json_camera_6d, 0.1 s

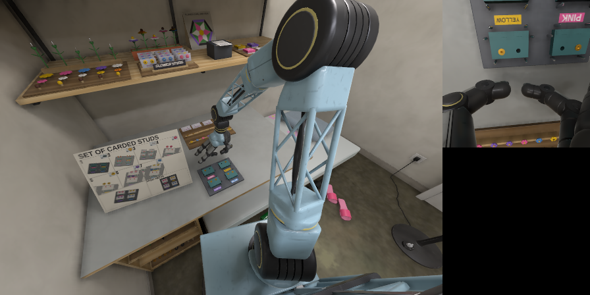R -15 38 877, -7 71 70, -92 23 -32, 15, tips 0 -20 158, 30 122 159, 0 18 160, -30 125 157. Base. Camera 1496, 0 -69 -72
{"arm": {"position": [-0.015, 0.038, 0.877], "rotation": [0.386, 0.662, -0.642, -0.920, 0.225, -0.321], "gripper": 0.015, "thumb": [0.000, -0.020, 0.158], "index": [0.030, 0.122, 0.159], "middle": [0.000, 0.018, 0.160], "ring": [-0.030, 0.125, 0.157]}, "base": [0.000, 0.000, 0.000]}

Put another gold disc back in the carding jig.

{"arm": {"position": [-0.046, 0.007, 0.908], "rotation": [0.354, 0.677, -0.645, -0.933, 0.204, -0.297], "gripper": 0.015, "thumb": [0.000, -0.021, 0.158], "index": [0.030, 0.125, 0.156], "middle": [0.000, 0.018, 0.160], "ring": [-0.030, 0.125, 0.156]}, "base": [0.000, 0.000, 0.000]}
